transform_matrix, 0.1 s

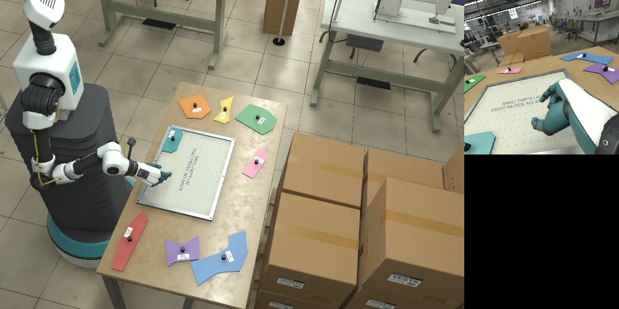R 446 -212 79, 38 63 -67, 86 -51 1, 23, tips 15 20 124, 15 73 126, 6 43 74, -10 40 66, -21 39 60. Base. Camera 692 -1231 1517, 1 62 -78, 99 8 8
matrix: 0.340 0.859 0.383 0.446 0.581 -0.512 0.633 -0.212 0.739 0.007 -0.673 0.079; gripper: 0.023; thumb: 0.015 0.020 0.124; index: 0.015 0.073 0.126; middle: 0.006 0.043 0.074; ring: -0.010 0.040 0.066; little: -0.021 0.039 0.060
base: 0.000 0.000 0.000

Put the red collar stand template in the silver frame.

matrix: 0.341 0.859 0.383 0.446 0.581 -0.513 0.632 -0.212 0.739 0.008 -0.674 0.079; middle: 0.006 0.044 0.074; little: -0.021 0.039 0.059
base: 0.008 0.006 -0.079
